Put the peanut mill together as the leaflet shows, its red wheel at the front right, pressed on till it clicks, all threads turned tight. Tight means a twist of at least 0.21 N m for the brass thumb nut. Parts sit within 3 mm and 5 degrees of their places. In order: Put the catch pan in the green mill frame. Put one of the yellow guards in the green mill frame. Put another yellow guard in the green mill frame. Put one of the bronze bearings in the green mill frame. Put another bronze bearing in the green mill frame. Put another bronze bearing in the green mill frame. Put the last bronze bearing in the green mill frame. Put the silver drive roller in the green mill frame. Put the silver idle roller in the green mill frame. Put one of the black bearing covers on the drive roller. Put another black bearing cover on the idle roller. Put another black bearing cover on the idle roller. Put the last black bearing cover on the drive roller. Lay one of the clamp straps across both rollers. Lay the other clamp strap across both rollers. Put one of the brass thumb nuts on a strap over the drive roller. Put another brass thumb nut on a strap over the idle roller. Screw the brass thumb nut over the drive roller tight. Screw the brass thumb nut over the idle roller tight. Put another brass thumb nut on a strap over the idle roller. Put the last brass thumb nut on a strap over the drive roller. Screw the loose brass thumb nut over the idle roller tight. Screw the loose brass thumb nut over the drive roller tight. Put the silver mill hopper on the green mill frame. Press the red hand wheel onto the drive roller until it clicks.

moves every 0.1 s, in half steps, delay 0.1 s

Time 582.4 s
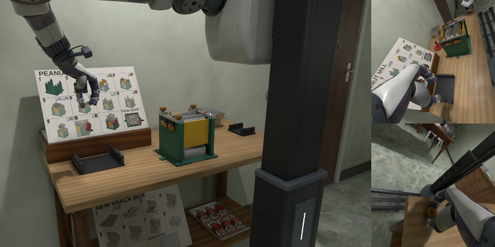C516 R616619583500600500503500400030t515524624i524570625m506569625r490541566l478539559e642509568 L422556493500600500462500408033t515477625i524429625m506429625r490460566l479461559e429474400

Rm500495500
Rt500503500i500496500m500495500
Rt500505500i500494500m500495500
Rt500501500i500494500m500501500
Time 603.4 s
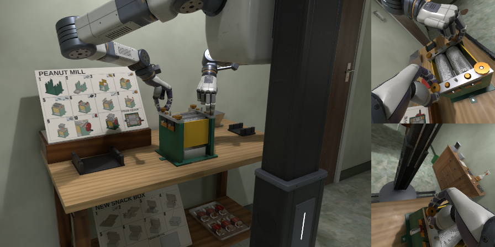C516 R528573545500600500468500405020t514529624i524564625m506564625r490541558l479540552e612516577 L479573552499600500415500448020t516470624i524435626m506435625r490459557l479460552e427505469

R502500499501600502500 L498500501500598500500r499499499l500499499
R502500499501604502500t504518495r499501499l500501499 L498500501500602500500
R501498497501604502500 L500500500499602498500
R501500497498604501500 L498500501498602501500t500484495m500509497r500499499e548490588
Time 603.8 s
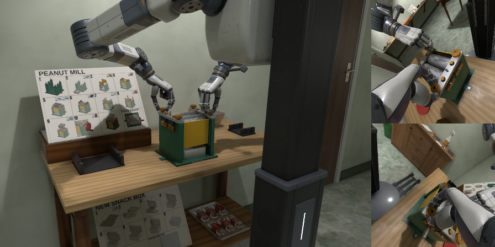C516 R528573545500600501414501448020t514529624i524564625m506564625r490542557l478541551e627516572 L479573552500600501401500514020t516470624i524435626m506435625r490458557l478459551e434506484

R500500496498604501500m499491496r500501499 L497500499498602501500
R500500496500608500500e527568433 L497500499499606503500
R498500496503612501500 L498500501499608503500
R498498496503618501500 L498500501499614503500e558478570
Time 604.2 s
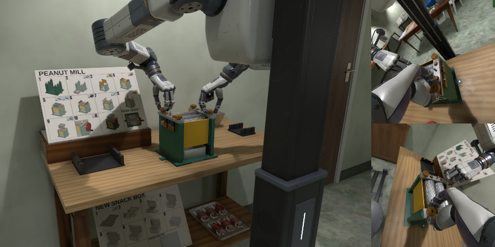C516 R528574545500600499400500510020t514529624i524564625m506564625r490542556l478542551e633523564 L479573552500600501428500569020t515470624i524436626m507435626r490458556l478459551e442504496

R497498497502622499500 L498500501499618503500
R497498497500626500500 L498500501501620502500e542472549
R497498497500618500500t503514496i499492498m500494498 L498500501500614500500t501487496i499509497m500507497
R497498497502584499500t501505499i500498499m500498499 L498500501498580501500t500496499i500503499m500502499
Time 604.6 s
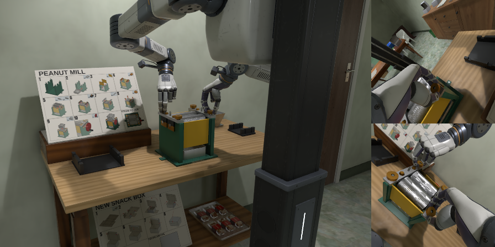C516 R528573545499600499440500580020t514529624i524564625m506563625r490543556l478542551e625544545 L479573552500600501500499600020t515471624i524436626m507435625r490458556l478459551e451500507

Rt500499500i500501500m500501500 Lt500501500i500499500m500499500
R497500499501468497500t501497500i500503500m500503500e521478532 L498500501501468502500t500503500i500496500m500496500
R498500501501412497500t501496500i500504500m500504500 L498500501503416501500t500504500i499495500m500495500
R501500502502382499500 L498502501500386500500e470522467
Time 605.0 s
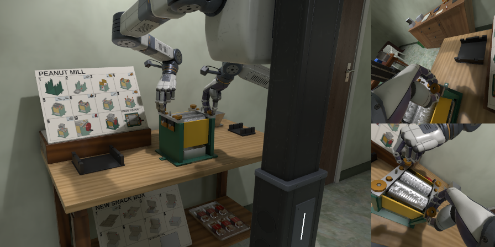C516 R528573545500600500440500580027t514526624i524567625m506567625r490543556l478542551e622546543 L479573552500600501498499600027t514474624i524433626m507431625r490458556l478459551e452499508

R502500499500376500500r500500501 L500500500499382498500t501501500i500496500r500501502l500501502
R504500498500376500500r500498503l501498503 L500500500499382498500i500498500r500503503l501503503
R502500499500380500500t501499500r500497503l501497503 L499500498502386499500t501500500m500501500r500501506l500502505e442518430
R501498502499386503500r500499505l500499505 L499500498502390499500i500501500r500501504l500501503
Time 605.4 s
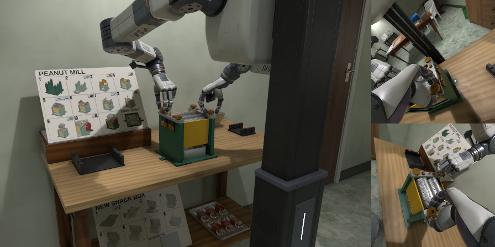C516 R528574544501600501402500518030t514524624i524569625m506569625r490541558l479540553e632531557 L479573552499600500434500575031t515476624i524429626m507429625r490460559l479461553e446503501

R500498504498392501500t501500500m501501500r500500504l500500504 L499498498502396499500r500500503l500500502
R500500504498394501500r500499503l500499503 L501500497501398497500r500500502l501500502e446510415
R499500503500396500500r500500502l501499502 L502500499501400497500r500500502
R498500501500394500500i500501500r500500502l500500502 L500500500502400499500r500500502l501500502
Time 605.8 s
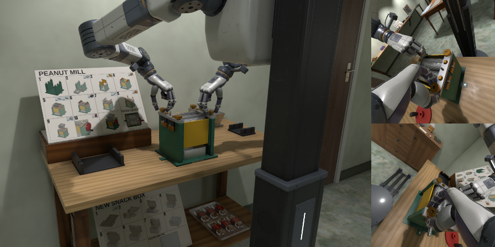C516 R528573545500600500415500448031t515524624i524569625m506570625r490540563l479539557e629516571 L479573552499600499401499513030t515476624i524430626m507430625r490460563l479461557e435506486

R497500499500394500500r500500502 L501500497502400499500r500500502l500500502
R497500499498396501500r500500502 L501500497502402499500r500500502e465486428
R500500500499402498500l500500501 L503500497502408499500
R498500501499406498500 L504498498503412501500e484498450
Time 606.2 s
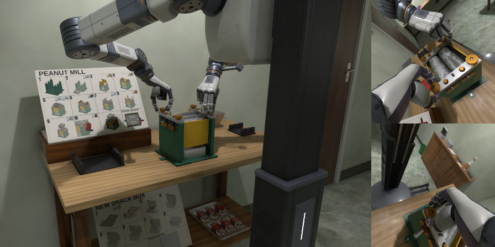C516 R528573545499600500469500405031t515524624i524570625m507570625r490540565l478539559e614515577 L478574552499600499415499447030t515476624i524430626m507430625r490460565l478461559e427505471

R498500501500410500500r500500501 L504498500502416499500e502540446
R498500501500406500500 L506500499502412499500e525582443
R500500500502400499500 L504500498502408499500e550614445
R499500498501408497500t500505500i500495500m500495500 L500498500503412501500t500496501i500506500m500505500e562612457
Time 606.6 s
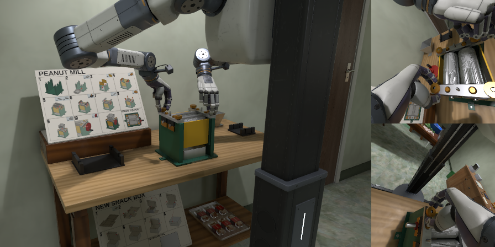C516 R528573545499600500531500405031t515524624i524570625m507570625r490540566l478539560e598514580 L479573552500600499459499409030t515476624i524430626m507430625r490460566l478461559e427511461

R499500498501440497500 L497500499503440501500
R500500500501470497500i500495500m500495500 L498500501501468502500t500496500i500506500m500505500
Rt500499500i500495500m500495500 Lt500494500i500501500m500501500
R501500502i499500500m500497500 Lt500497499i499504499m500501499
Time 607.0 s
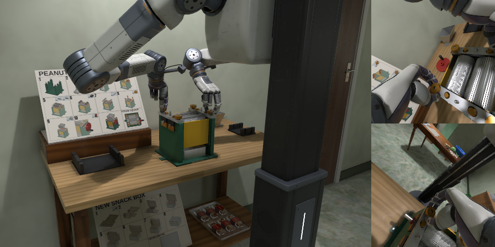C516 R528573545500600500564500423023t515527625i524566626m507565626r490540566l478539560e586512580 L479573552500600500495500400023t515473625i524434626m507435626r490460566l478461559e436526455

R501500502500500500500t501507499i499497499m500497499r500500499 Lt501489497i499507498m500504498r500500499l500499499
R499500503t501515496i499495498m499495497r500500497l501501498 Lt502483495i498511497m499508497r500500497l501500497
R499500503500502500500t501515496i499494498 L501500502500502500500t502481494i498512496m499509497l501499497
R500500500500534500500r500500497l501501497 L500500500500534500500i498513496r500500497
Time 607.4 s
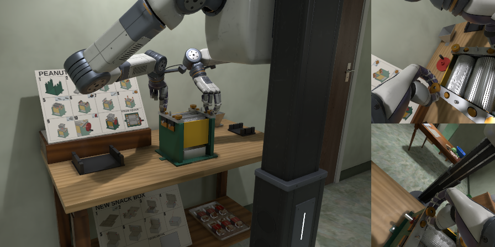C516 R528573545500600500564500423021t515529624i524565625m506564625r490540564l479539558e586512580 L479573552500600500495500400020t515471624i524435626m506436625r490460564l479461557e436526455

R500500500500574500500i499492498m500493498r500500497 L502500499498572501500t502481494r500500497l501499498e457436517
R502500499500596500500t502513497r500500497l500500498 L502500499500594500500l500500498e443400539
R502500499498596501500r500500497l500500498 L500500500499592498500r500500497l500500498e450390555
R502500499499592503500t503516496i498491498m500493497r500500497l500500498 L497500499499588498500e471412557
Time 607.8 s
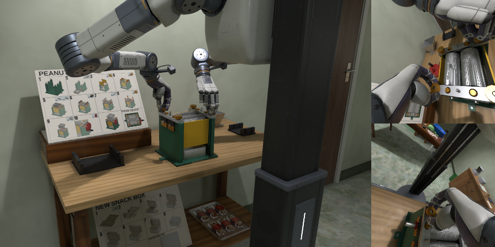C516 R528573545500600500512500401020t514529624i524565625m506563625r490540561l479540555e600515579 L479573552499600500443500418020t515471624i524435626m506437625r490460560l479460554e427510462

R502500499501590502500t503519495i498490498m500492497l500501498 L497500499500586500500r500499497l500499498
R502500499500592500500t503518494i498490497r500501497l500501498 L499500498500590500500
R502500499500596500500l500501498 L499500498499594498500
R502500499500602500500l500501498 L500500500499600498500r500499498l500499498e531504574
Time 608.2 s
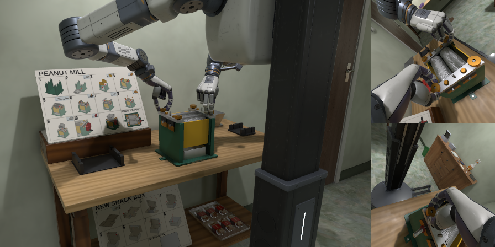C516 R528573545501600500450501413020t513529624i524564625m506563625r490541557l478541553e617515576 L479573552500600501406500465019t515470624i524435626m506437625r490459558l479459552e428506473

R501500497499604503500t505518494r500501499e584514462 L500500500500602500500
R501500497499604503500 L500500500498604501500
R501500497501606502500e559536447 L499500498498604501500r499498499
R500500496500604500500t504518495r499502499 L497500499499602503500
